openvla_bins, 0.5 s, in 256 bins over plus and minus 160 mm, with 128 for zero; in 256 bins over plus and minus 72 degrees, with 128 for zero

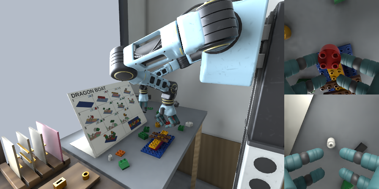R 10 121 1044, 0 97 26, 5 -26 96, 22, tips 19 -19 109, 19 19 109, -19 19 109, -19 -19 109. L 131 177 772, 0 96 27, 65 20 -73, 26, tips 19 18 110, 19 -24 110, -19 -16 106, -19 16 106. Base. Camera 421, 0 -97 -26

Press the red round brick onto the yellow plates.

128 128 127 128 128 128 49 128 128 128 128 128 128 128 128 128 128 128 128 80 143 60 128 104 121 24 128 127 127 128 130 127 128 130 127 128 126 127 128 128 128
